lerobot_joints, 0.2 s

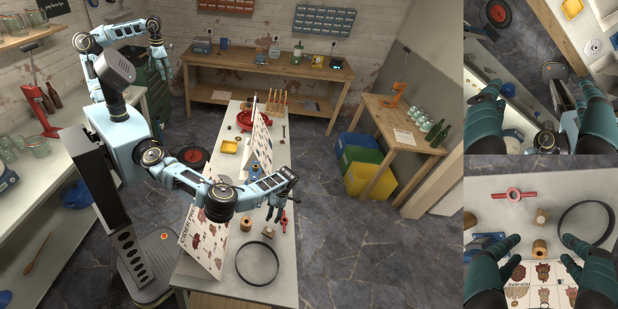R joints 107 83 -119 83 -84 81 -39, 416 -527 171, -5 5 -100, -79 -61 1, 62, tips 19 -38 131, 19 40 131, -19 40 131, -19 -40 131. L joints -4 139 36 97 -36 103 -58, 366 257 535, 0 0 -100, 0 -100 0, 112, tips 19 66 131, 19 -66 131, -19 -66 131, -19 66 131. Torso joints 811. Base. Camera -152 -829 1022, 52 54 -66, 75 -66 6
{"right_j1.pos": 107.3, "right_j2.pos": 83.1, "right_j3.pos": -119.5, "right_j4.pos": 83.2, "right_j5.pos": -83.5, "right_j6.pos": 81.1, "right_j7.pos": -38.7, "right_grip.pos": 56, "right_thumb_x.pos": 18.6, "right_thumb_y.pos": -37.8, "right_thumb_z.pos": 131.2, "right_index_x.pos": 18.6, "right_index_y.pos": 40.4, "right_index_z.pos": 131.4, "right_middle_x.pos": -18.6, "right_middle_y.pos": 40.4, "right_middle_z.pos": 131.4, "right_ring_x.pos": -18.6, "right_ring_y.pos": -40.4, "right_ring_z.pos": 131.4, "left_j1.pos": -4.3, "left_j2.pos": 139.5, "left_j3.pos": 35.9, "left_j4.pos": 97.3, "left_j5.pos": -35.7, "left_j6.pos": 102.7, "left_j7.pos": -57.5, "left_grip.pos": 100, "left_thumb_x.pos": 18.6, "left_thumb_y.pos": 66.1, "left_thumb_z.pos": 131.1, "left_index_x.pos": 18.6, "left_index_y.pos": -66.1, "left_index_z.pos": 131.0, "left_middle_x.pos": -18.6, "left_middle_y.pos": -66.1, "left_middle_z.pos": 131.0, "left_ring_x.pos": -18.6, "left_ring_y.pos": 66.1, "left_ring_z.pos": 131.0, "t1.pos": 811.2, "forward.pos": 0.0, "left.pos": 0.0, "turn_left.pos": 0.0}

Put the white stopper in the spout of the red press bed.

{"right_j1.pos": 98.4, "right_j2.pos": 81.5, "right_j3.pos": -123.0, "right_j4.pos": 84.5, "right_j5.pos": -85.1, "right_j6.pos": 66.3, "right_j7.pos": -34.5, "right_grip.pos": 38, "right_thumb_x.pos": 18.6, "right_thumb_y.pos": -28.4, "right_thumb_z.pos": 131.2, "right_index_x.pos": 18.6, "right_index_y.pos": 29.0, "right_index_z.pos": 131.4, "right_middle_x.pos": -18.6, "right_middle_y.pos": 29.0, "right_middle_z.pos": 131.4, "right_ring_x.pos": -18.6, "right_ring_y.pos": -29.0, "right_ring_z.pos": 131.4, "left_j1.pos": -4.3, "left_j2.pos": 139.5, "left_j3.pos": 35.9, "left_j4.pos": 97.3, "left_j5.pos": -35.7, "left_j6.pos": 102.7, "left_j7.pos": -57.5, "left_grip.pos": 100, "left_thumb_x.pos": 18.6, "left_thumb_y.pos": 66.1, "left_thumb_z.pos": 131.0, "left_index_x.pos": 18.6, "left_index_y.pos": -66.2, "left_index_z.pos": 131.0, "left_middle_x.pos": -18.6, "left_middle_y.pos": -66.2, "left_middle_z.pos": 131.0, "left_ring_x.pos": -18.6, "left_ring_y.pos": 66.2, "left_ring_z.pos": 131.0, "t1.pos": 811.2, "forward.pos": 0.0, "left.pos": 0.0, "turn_left.pos": 0.0}
